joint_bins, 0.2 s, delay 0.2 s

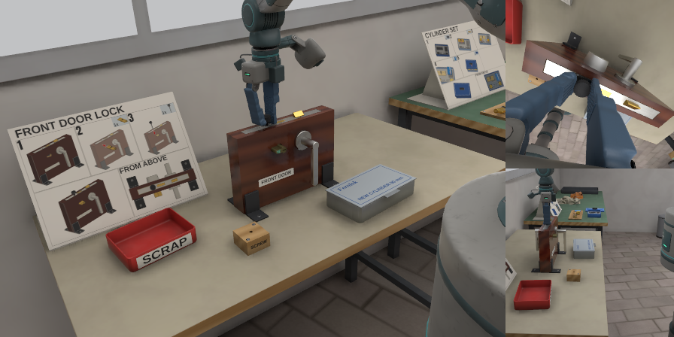R joints 2 59 64 0 57 166, 737 -26 1005, 0 0 -100, 20 -98 0, 23. Torso joints 326. Camera -143 516 1379, 79 -43 -44, -51 -86 -7

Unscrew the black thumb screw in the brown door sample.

127 130 124 128 130 40 1 128
